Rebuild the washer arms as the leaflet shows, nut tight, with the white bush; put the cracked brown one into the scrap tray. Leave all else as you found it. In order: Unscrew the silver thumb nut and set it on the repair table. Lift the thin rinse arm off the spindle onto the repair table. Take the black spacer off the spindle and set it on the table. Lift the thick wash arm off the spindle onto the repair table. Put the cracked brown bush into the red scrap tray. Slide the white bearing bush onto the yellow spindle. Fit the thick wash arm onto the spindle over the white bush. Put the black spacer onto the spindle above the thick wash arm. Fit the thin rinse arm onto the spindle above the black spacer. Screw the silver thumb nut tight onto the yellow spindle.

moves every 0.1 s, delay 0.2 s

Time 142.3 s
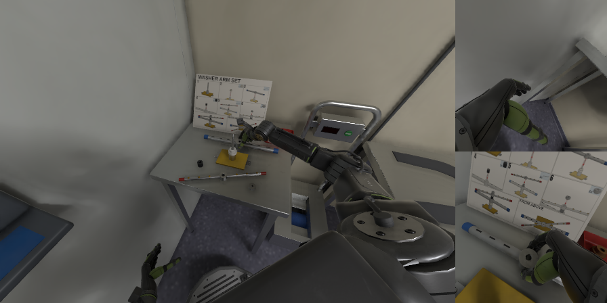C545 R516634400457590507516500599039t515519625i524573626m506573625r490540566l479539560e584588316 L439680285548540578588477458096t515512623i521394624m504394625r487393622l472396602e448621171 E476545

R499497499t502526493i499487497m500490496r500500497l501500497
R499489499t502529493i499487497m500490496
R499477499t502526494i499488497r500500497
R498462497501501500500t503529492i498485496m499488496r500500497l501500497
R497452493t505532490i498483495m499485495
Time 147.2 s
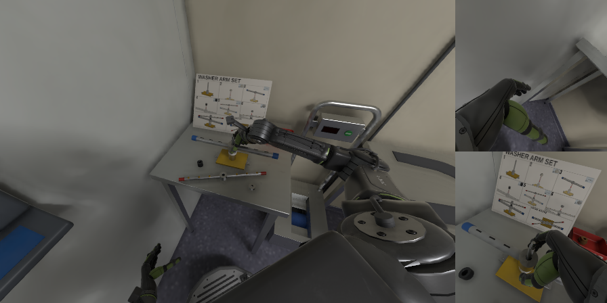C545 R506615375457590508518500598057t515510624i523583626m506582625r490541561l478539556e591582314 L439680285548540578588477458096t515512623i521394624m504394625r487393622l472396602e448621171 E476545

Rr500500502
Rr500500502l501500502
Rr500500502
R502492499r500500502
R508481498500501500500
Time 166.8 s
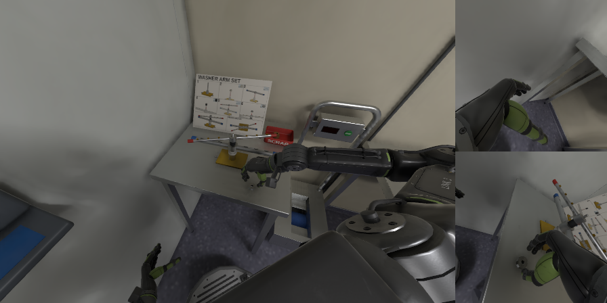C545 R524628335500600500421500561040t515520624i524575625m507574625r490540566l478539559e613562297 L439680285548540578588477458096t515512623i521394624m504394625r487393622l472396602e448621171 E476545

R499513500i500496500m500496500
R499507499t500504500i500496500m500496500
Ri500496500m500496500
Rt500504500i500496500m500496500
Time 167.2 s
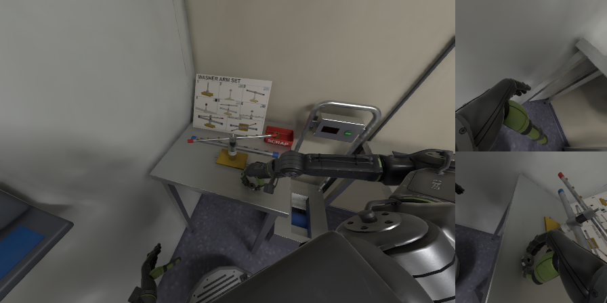C545 R523635335500600500421500561031t515524624i524571625m507570625r490540566l478539559e612566298 L438680285548540578588477458096t515512623i521394624m504394625r487393622l472396602e448621171 E476545

Rt500504500i500496500m500496500
Rt500499500i500496500m499500500
Rt500501500i499500500m500499500
R499498500t500507498i499498499m500497499r500500499
R499488501t501513497i499497499m500495498r500500497l501500497
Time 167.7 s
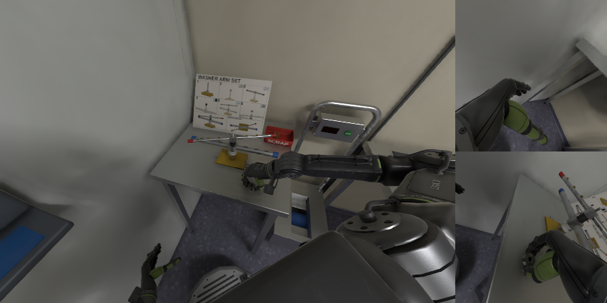C545 R524635335500600500421500561025t515526625i524566625m506566625r490540566l478539559e612566298 L439680285548540578588477458096t515512623i521394624m504394625r487393622l472396602e448621171 E476545

R497475503500499500500t501511497i500496499
R494463510500497500500r500500497
R489455518500495500500i500495499m500495498r500500497l501501497
R486454526500494500500t501510498i499494499m500494498e490502515
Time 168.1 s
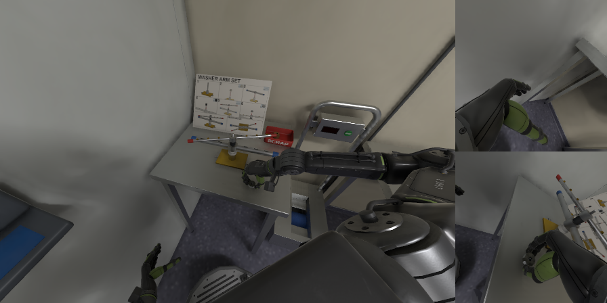C545 R523630336500600500420500560023t515528624i523566625m506566625r490540564l479539557e613564298 L438680285548540578588477458096t515512623i521394624m504394625r487393622l472396602e448621171 E476545

R484456530500493500500t501512497m500493498r500500497
R482458533500492500500t501513497i499493498r500501497l500500498
R481460534500492500500t501514497l500500498
R480463536500492500500r500501497l500500498
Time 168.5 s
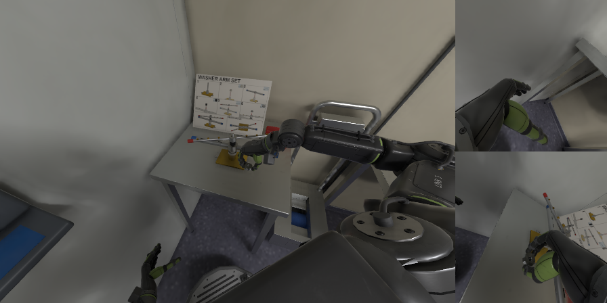C545 R519612346500600500416500554023t515528624i524566625m506566625r490540561l479540554e608565304 L438680285548540578588477458096t515512623i521394624m504394625r487393622l472396602e448621171 E476545

R479466538500493500500t501514496l500501498
R479470539500494500500
R480476537501495500500m499493497r500501499
R485489528501496500500
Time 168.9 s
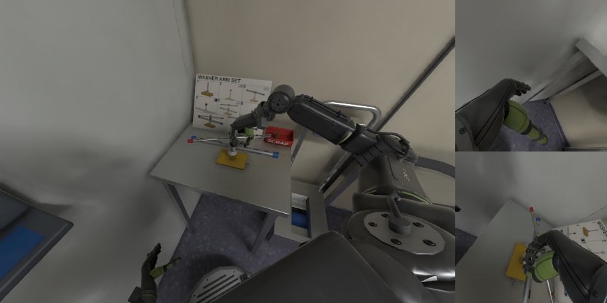C545 R511596362500600500410500544022t515528624i524565625m506566625r490541557l479540552e595569317 L439680285548540578588477458096t515512623i521394624m504394625r487393622l472396602e448621171 E476545

R491500517
R496503507m500493498r499501499l500501500
R499500501501500500500
R500499499
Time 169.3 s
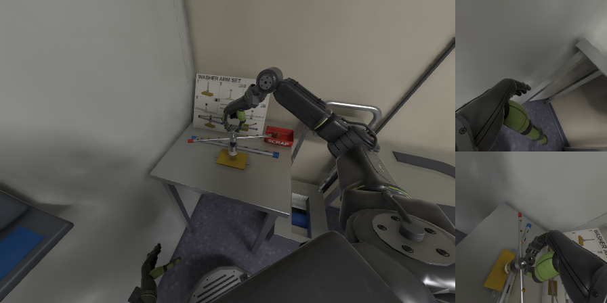C545 R505591374500600499408500538022t515528624i524566625m506565625r490542557l478541551e583570324 L439680285548540578588477458096t515512623i521394624m504394625r487393622l472396602e448621171 E476545

hold
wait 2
R500499498
hold
hold
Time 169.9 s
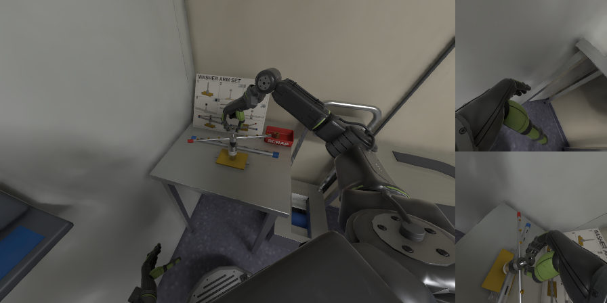C545 R504591375500600500408500538022t515528624i524566625m506566625r489543556l478542551e582570325 L439680285548540578588477458096t515512623i521394624m504394625r487393622l472396602e448621171 E476545

hold
R500503498
R500507497
R500508497
R499506498
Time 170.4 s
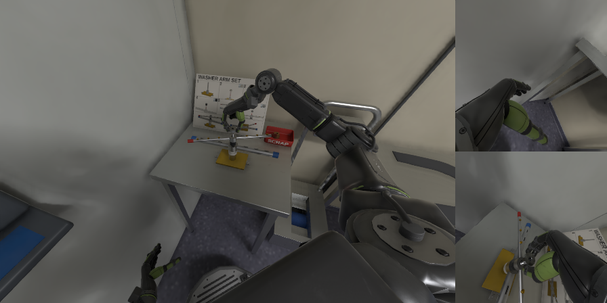C545 R505592374500600500408500538022t515528624i524566625m506566625r489543556l478542551e582570324 L439680285548540578588477458096t515512623i521394624m504394625r487393622l472396602e448621171 E476545

R499505499
R499506499
hold
R500505500
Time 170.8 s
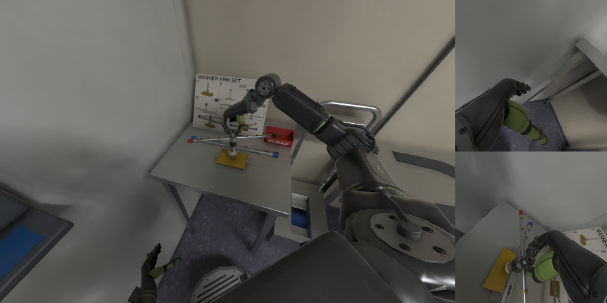C545 R504595374499600500408499538022t515528624i524565625m506565625r489543556l478542551e583571324 L439680285548540578588477458096t515512623i521394624m504394625r487393622l472396602e448621171 E476545

hold
R500504500
R500503500
R500500500
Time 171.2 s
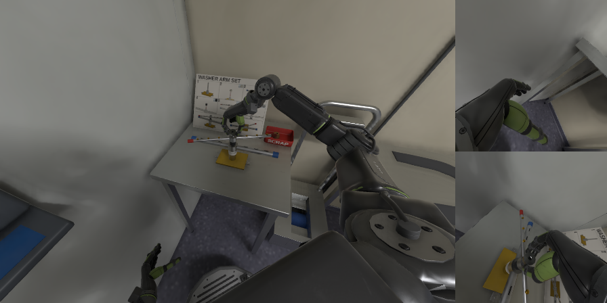C545 R504595374499600501408499538022t516528624i524566625m506565625r489543556l478542551e583572324 L439680285548540578588477458096t515512623i521394624m504394625r487393622l472396602e448621171 E476545

R500496500
R500493501
R501491501
R500493500
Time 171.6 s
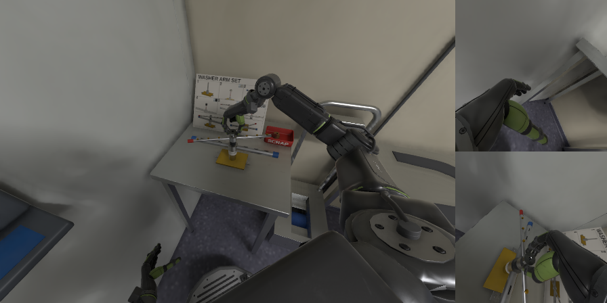C545 R505595374500600500408500538022t515528624i524566625m506565625r489543556l478542551e583571324 L439680285548540578588477458096t515512623i521394624m504394625r487393622l472396602e448621171 E476545

hold
hold
hold
Rt500513496i499493498
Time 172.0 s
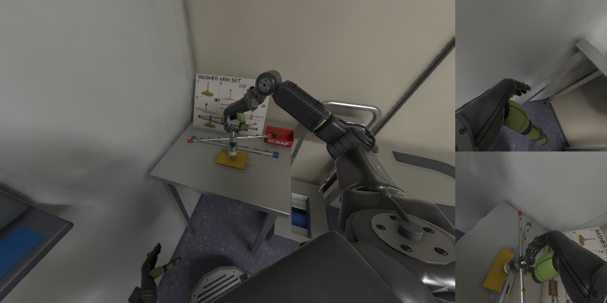C545 R505593375500600500408500538022t515528624i524566625m506565625r489543556l478542551e583570324 L439680285548540578588477458096t515512623i521394624m504394625r487393622l472396602e448621171 E476545

hold
hold
R500500500
R500501501
R500503500
